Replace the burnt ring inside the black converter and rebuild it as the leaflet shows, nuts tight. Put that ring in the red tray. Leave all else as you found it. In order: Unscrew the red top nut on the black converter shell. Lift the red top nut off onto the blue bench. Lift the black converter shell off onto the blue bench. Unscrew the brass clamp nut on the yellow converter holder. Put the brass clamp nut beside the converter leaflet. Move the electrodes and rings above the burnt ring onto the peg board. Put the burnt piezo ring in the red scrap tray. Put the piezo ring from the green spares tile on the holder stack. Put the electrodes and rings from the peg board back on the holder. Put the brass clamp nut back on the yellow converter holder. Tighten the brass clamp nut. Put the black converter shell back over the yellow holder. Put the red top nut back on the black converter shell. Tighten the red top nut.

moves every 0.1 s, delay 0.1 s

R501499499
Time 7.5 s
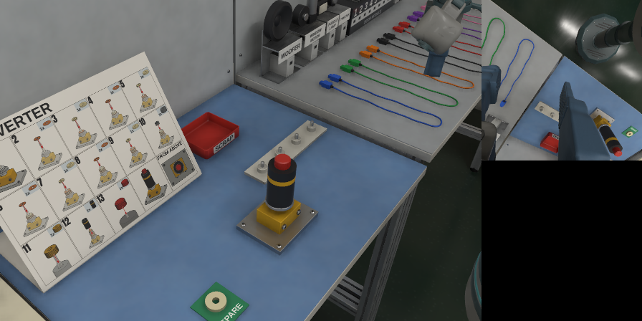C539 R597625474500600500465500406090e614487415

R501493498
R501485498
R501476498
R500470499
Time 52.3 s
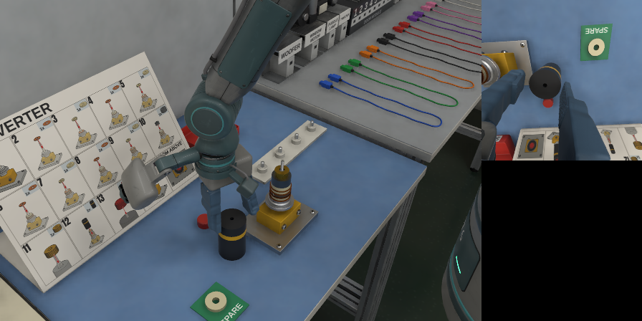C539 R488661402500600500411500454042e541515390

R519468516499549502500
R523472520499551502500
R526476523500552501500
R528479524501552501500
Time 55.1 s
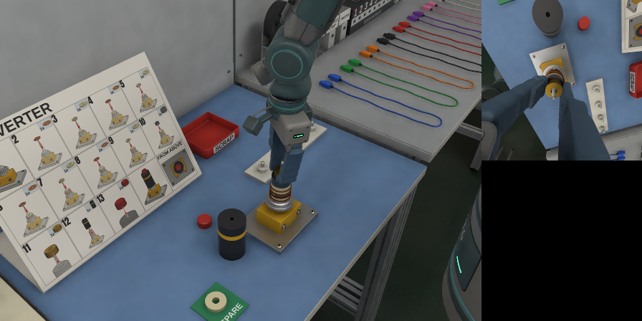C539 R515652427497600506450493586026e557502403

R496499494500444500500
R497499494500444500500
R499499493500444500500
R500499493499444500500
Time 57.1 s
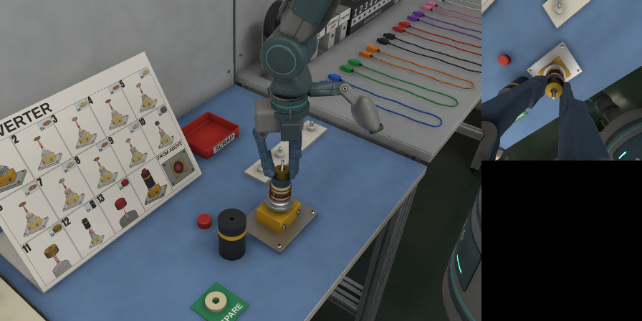C539 R521652424507600500598493519026e556503404

R497499505501442500500
R496499505501443500500
R497499503501460500500
R499499501501483501500
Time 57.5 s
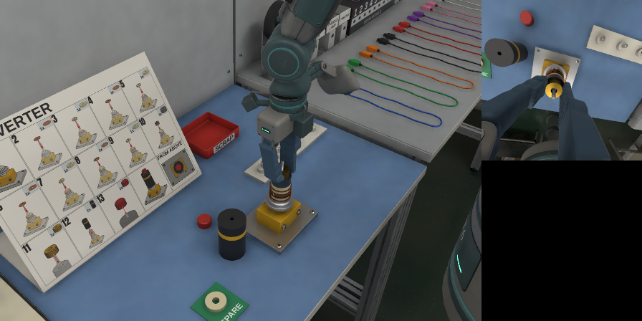C539 R519652427504600505557493582026e556503403

hold
hold
R501499499500500500516
hold
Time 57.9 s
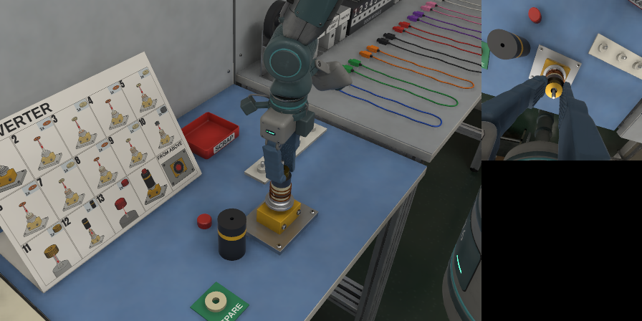C539 R519652427503600506554493584029e556502403

hold
hold
R501499499500501500500
R503499498500518500500
R506498496500542500500
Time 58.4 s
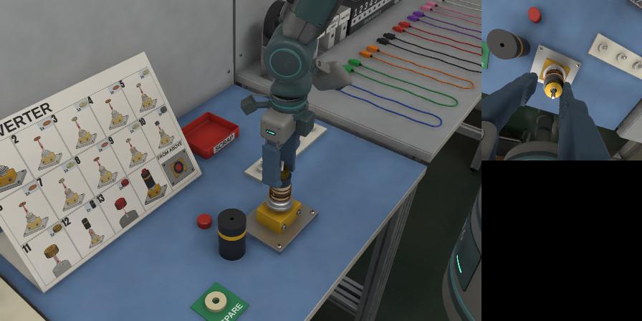C539 R519652427504600505557493582042e556502403

R507498494500555500500
R505499493500558500500
R503499492500558500500
R501499491499558500500
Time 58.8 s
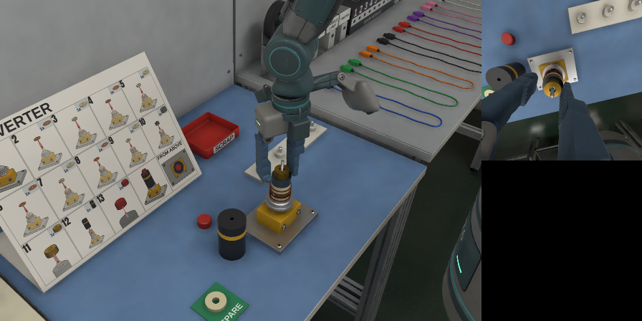C539 R521652424507600501599493515042e557502403

R499499491499558500500
R497499491499558500500
R496499492500558501500
R495499494500558501500
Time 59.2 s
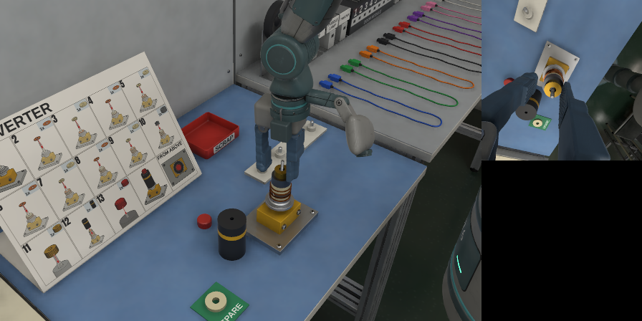C539 R520652421505600496574493433042e557502403

R493499495499558501500
R492498497499558501500
R493498499499558500500
R493499501500558500500
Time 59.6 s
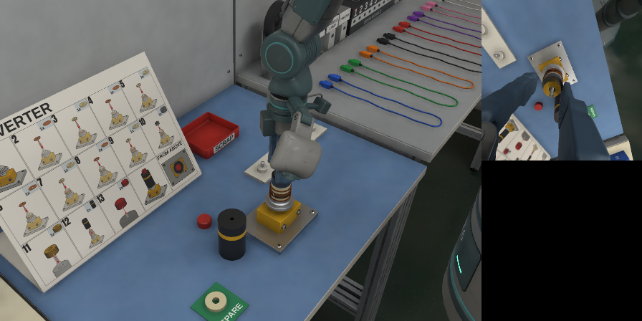C539 R517651419500600493495493400042e557502403

R493499503500558501500
R494499504500558501500
R496499506500558501500
R497499507500558501500
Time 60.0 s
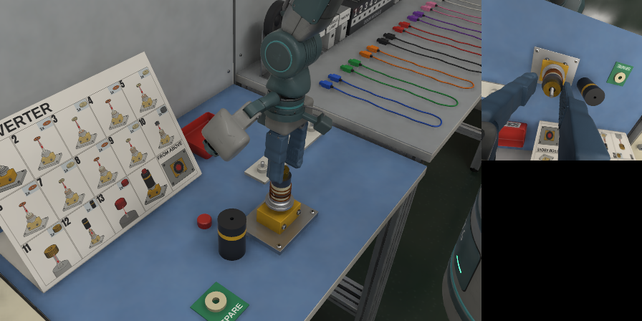C539 R514652421495600495419493441042e557502404

R498498507501557500500
R500498507501556500500
R502499507501556501500
R504499507501556501500
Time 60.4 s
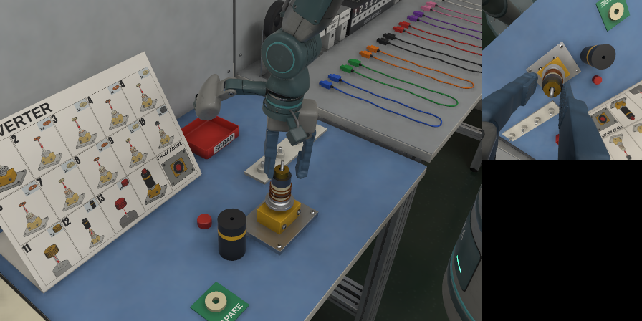C539 R513652425493600501403493523042e557502403

R505499506500555500500
R506499505500555500500
R508499504501556500500
R509498501501557499500
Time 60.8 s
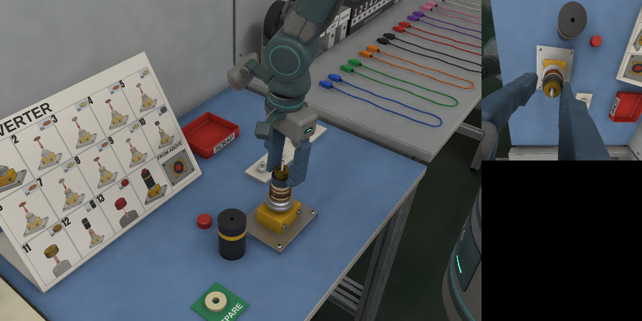C539 R515652427496600506453493588042e557502403

R507498498500547500474
R504499499500525500500
hold
R501499499
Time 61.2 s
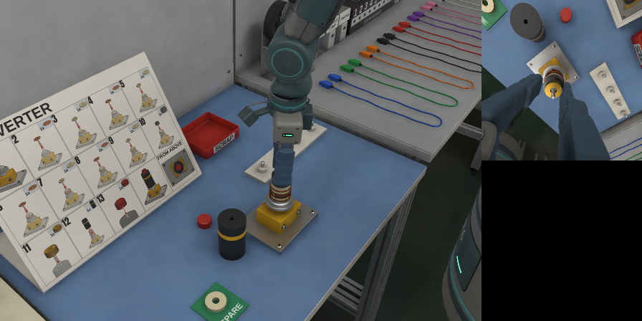C539 R517652427500600507506493600027e557502403

hold
hold
R500499499500488500500
R497499499500466500500
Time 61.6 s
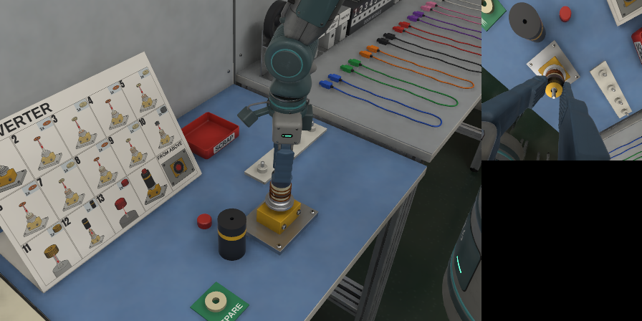C539 R517652427500600507503493600026e557502403

R495499498500449500500
R495499496500444500500
R496499495500444500500
R497499494500444500500
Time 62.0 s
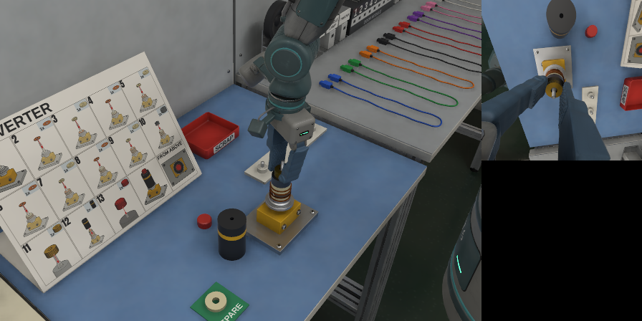C539 R515652426496600505435493575026e557502403

R498499493500444500500
R499499493499444500500
R500499493499444500500
R502499493500443500500
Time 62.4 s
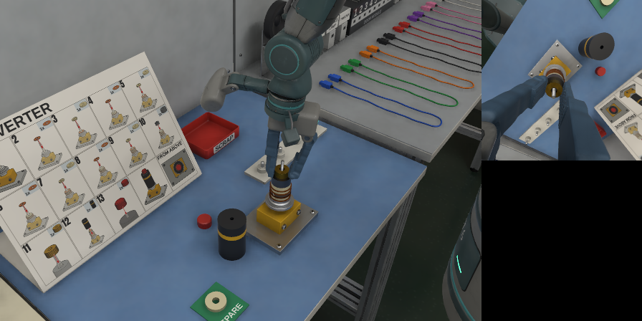C539 R514651424493600500400493501026e557502403

R503499493500442500500
R504499493499442500500
R506499494499442500500
R506499496500441500500
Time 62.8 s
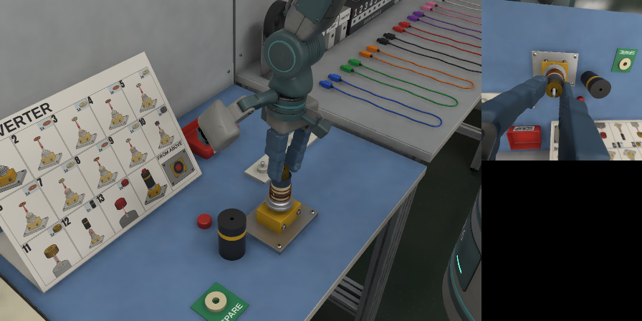C539 R515651421495600495435493424026e557502404

R507499497500441499500
R507499499500442499500
R507499500500442500500
R507499502501442500500
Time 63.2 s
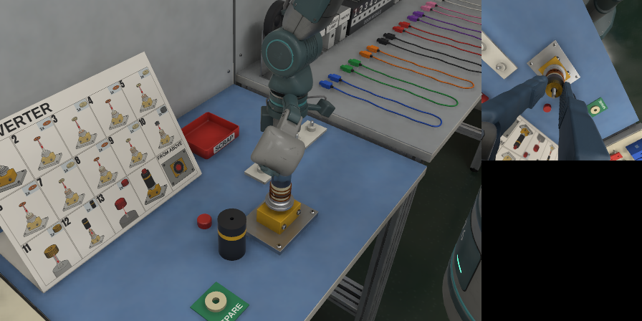C539 R518651420501600493518493402026e557502404

R506499503501441499500
R505499504501441499500
R504499505501442500500
R503499506501442500500
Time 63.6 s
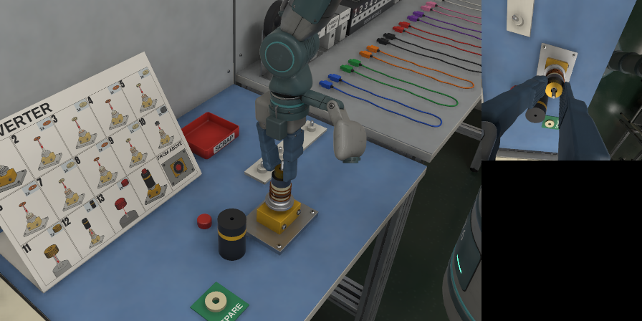C539 R520651422506600496588493452026e557503404

R501499506501442500500
R500499506501442500500
R498499506501441500500
R497499505501441500500
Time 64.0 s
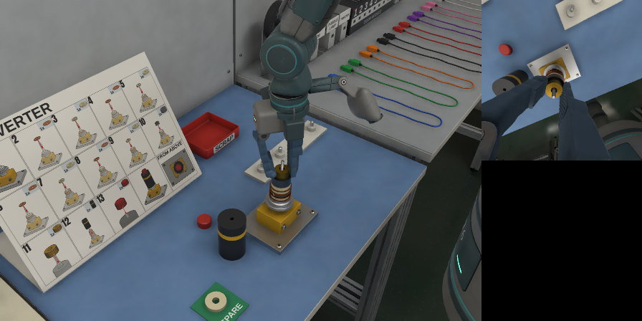C539 R520651425507600502592493537026e556503403

R496499504501448500500
R498499502501469500500
hold
hold
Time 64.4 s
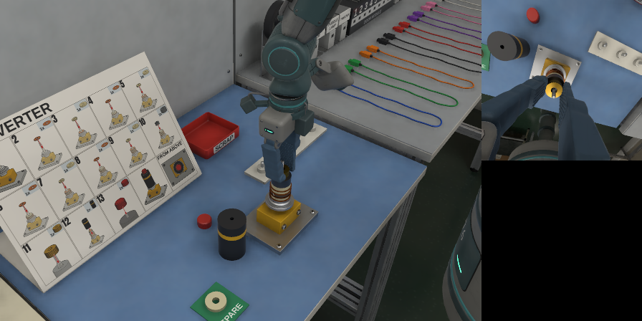C539 R519651427504600505554493584026e557502403

R501499499501500500516
hold
R501499499500500500500
hold
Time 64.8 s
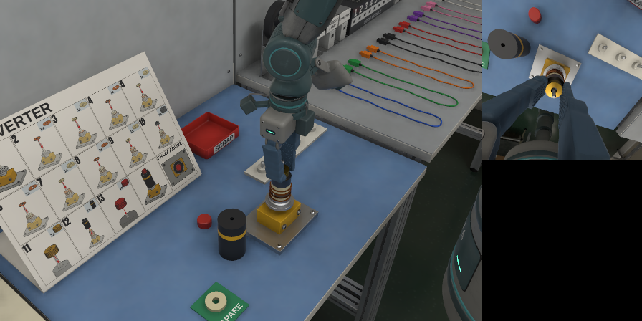C539 R519651427504600506554493584040e557502403

hold
R503499498500515500500
R506499497500539500500
R507499495500555500500
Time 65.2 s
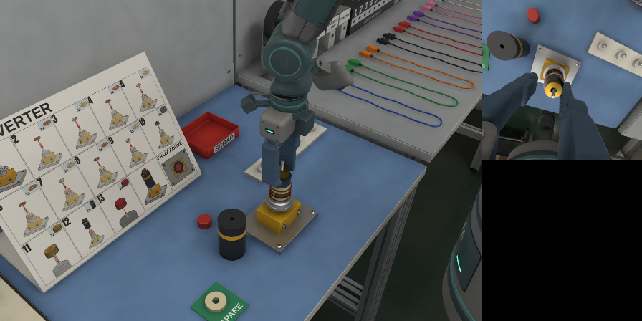C539 R520651426505600505567493574042e557502403

R505498493500559500500
R503498491500558500500
R501499490500558500500
R499499491499558500500
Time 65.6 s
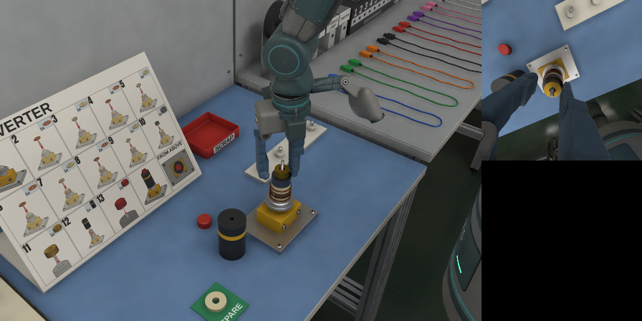C539 R521651423507600500600493495042e557502403

R497499492499558501500
R496499493500558501500
R495499494500558500500
R493499495499558500500
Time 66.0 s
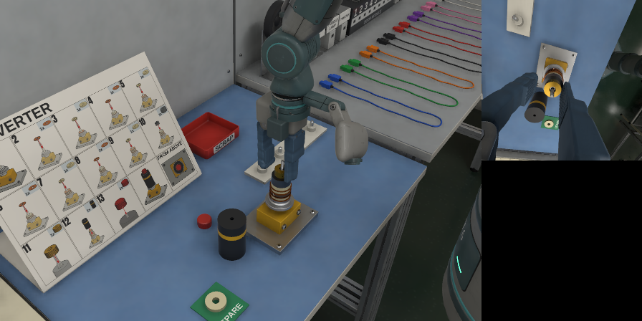C539 R520651420504600495559494420042e557502403

R492499497499558501500
R493499499500558501500
R493498500500558501500
R493498502500558501500
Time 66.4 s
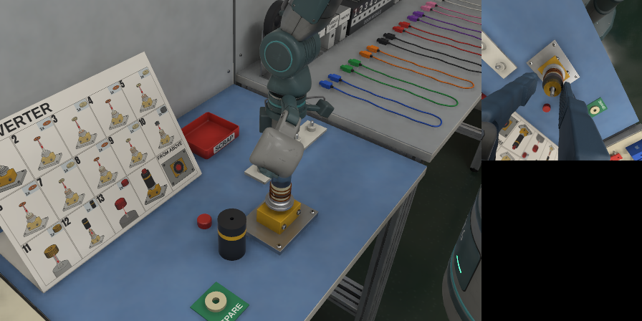C539 R516651420499600494475494403042e557502403

R494499504500558501500
R495499506500558501500
R497499507500558501500
R499498507500557501500
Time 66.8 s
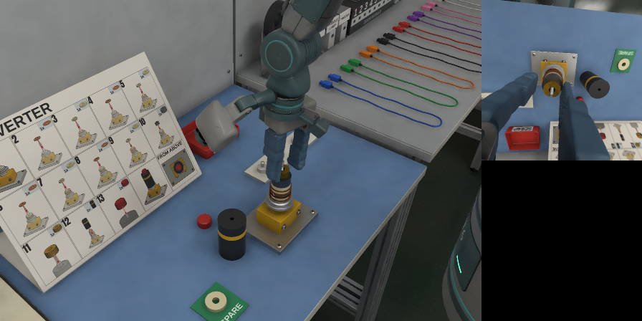C539 R513651422494600497409493458042e557502404

R500498507500556500500
R502499507501556500500
R503499507501556500500
R505499506501555500500
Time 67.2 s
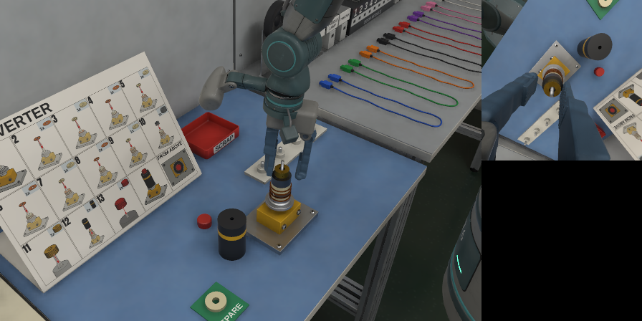C539 R513651425494600502409493541042e557502403

R506499506501555500500
R508499504501556500500
R508499501500557500500
R507499498500549500474
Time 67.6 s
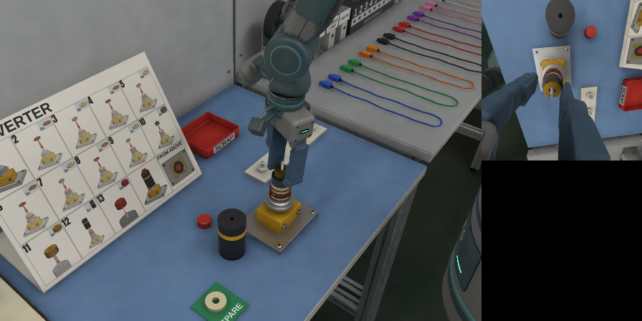C539 R516651428498600506471493595042e557502403

R505499498501527499500
hold
R501498499500500500500
hold
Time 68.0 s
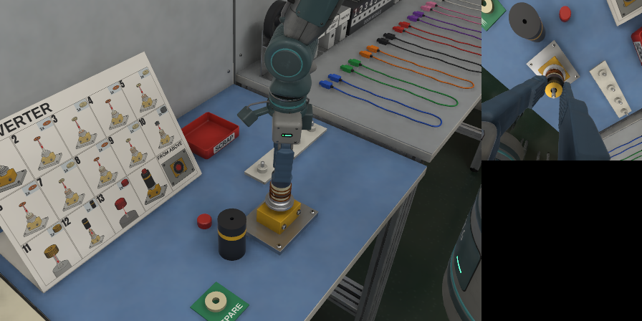C539 R517651427501600507505493600026e557502403

hold
R500498500500491500500
R497498499500468500500
R495498498500450500500
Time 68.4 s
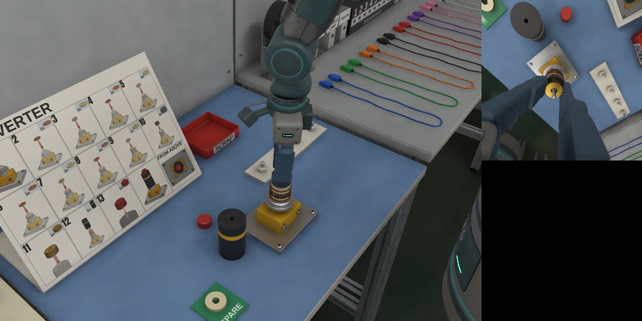C539 R517651427499600507493493599026e557502403

R495498496500444500500
R495498495500444500500
R496498494500445500500
R497498494500445500500
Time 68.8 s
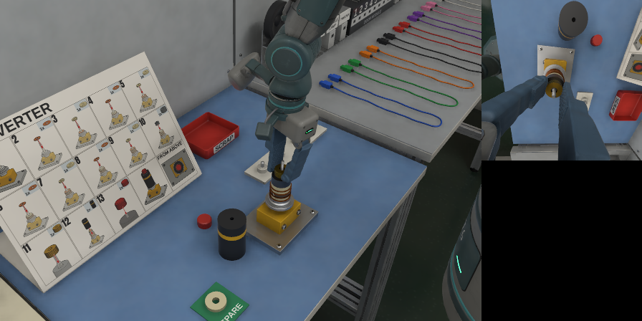C539 R514651426495600505421493561026e557502403

R499498493499444500500
R500498493499444500500
R502498492500443500500
R503498493500442500500
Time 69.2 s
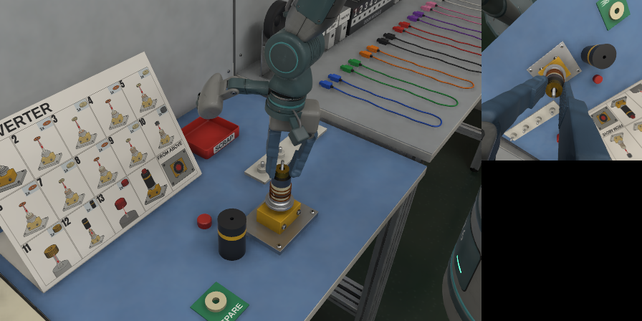C539 R514651423493600499402493482026e558502403

R504498493500441499500
R505498494500441499500
R506498496500442500500
R507498497500442500500
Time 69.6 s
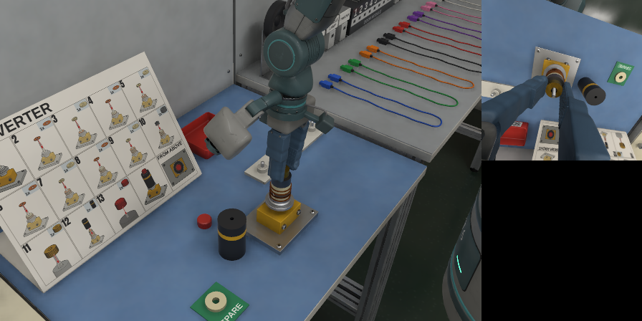C539 R516651421496600494452493413026e558502404

R507498498500441499500
R507498500500441499500
R507498502501442499500
R506498503501442500500
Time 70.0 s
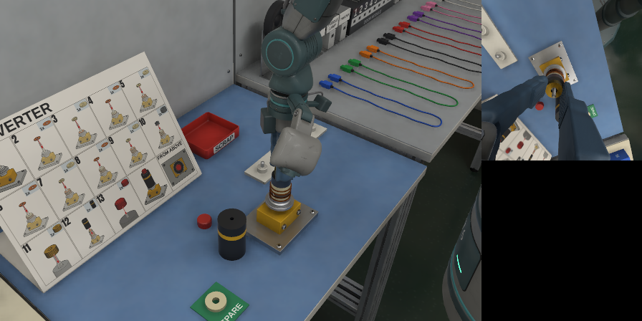C539 R518651421502600493537493408026e557502404

R505498504501441500500
R504498505501441500500
R503498506501441500500
R502498506501442500500
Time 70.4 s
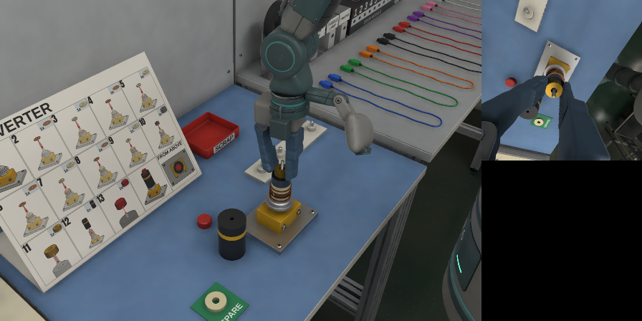C539 R520651423506600497595493471026e557502404

R500498506501442500500
R499498506501441500500
R497498505501441500500
R496498504501446501500
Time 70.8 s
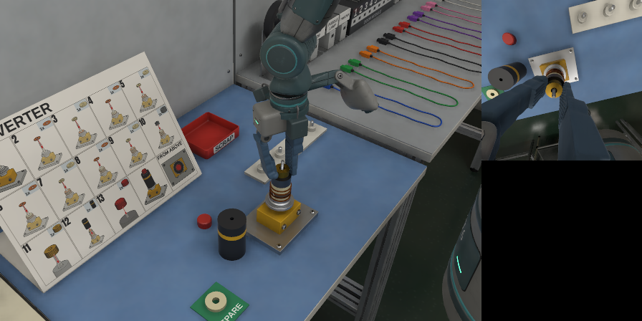C539 R520651426506600503583493556026e557502403

R498498502501467501500
R500498500501489501500
hold
hold
